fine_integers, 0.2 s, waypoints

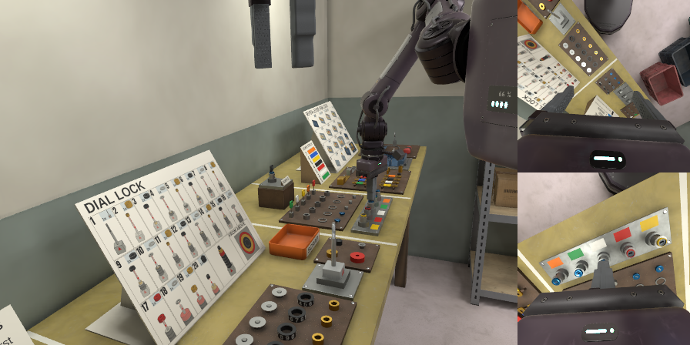R 16 -559 55, 0 0 -100, 88 48 0, 0. L 512 -6 476, 0 0 -100, 0 100 0, 110. Base. Camera 673 413 471, -28 -92 -27, -95 31 -6
1551,-55905,5463,16078,26981,-2,0,51217,-560,47565,-5,-31400,-30,11000,0,0,0

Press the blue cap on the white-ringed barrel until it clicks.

1565,-55895,4454,16074,26973,6,0,51219,-541,47562,-5,-31401,-46,11000,-3,-18,-3
